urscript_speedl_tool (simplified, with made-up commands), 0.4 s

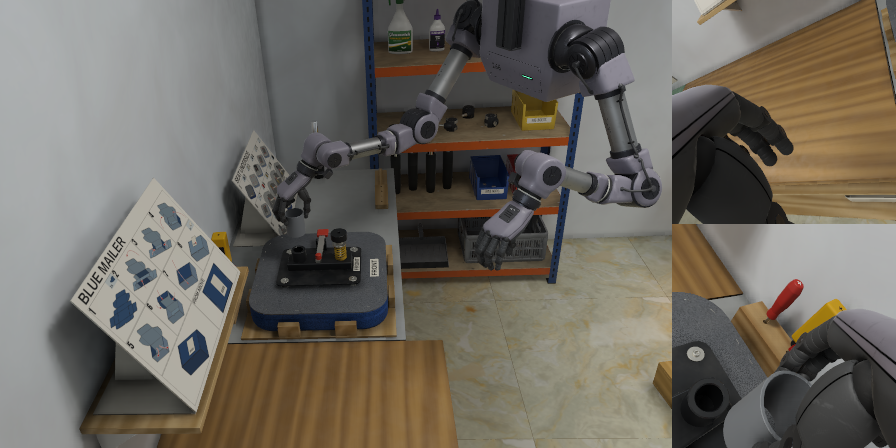R -189 904 1519, 0 100 0, -91 0 -42, 50, tips 16 15 124, 23 79 125, 5 81 125, -12 43 56, -28 40 51. L 318 821 1148, 0 100 0, 89 0 45, 60, tips 15 -9 125, 24 -85 126, 5 -85 125, -14 -85 122, -36 -85 110. Base. Camera 1143, -4 52 85, 100 7 0

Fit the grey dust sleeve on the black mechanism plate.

right: speedl(in_tool([0.059, 0.042, 0.011, 0.00, -0.01, -0.08]), a=5)
right: rq_move(161)
right: set_thumb([-0.001, 0.000, 0.002])
right: set_index([0.000, 0.000, 0.000])
right: set_middle([0.000, 0.000, 0.000])
right: set_ring([0.000, 0.000, 0.000])
right: set_little([0.000, 0.000, 0.000])
left: speedl(in_tool([0.000, 0.000, 0.000, 0.00, 0.00, 0.00]), a=5)
left: rq_move(96)
left: set_thumb([0.000, 0.000, 0.000])
left: set_index([0.000, 0.000, 0.000])
left: set_middle([0.000, 0.000, 0.000])
left: set_ring([0.000, 0.000, 0.000])
left: set_little([0.000, 0.000, 0.000])
set_base([0.000, 0.000, 0.000])
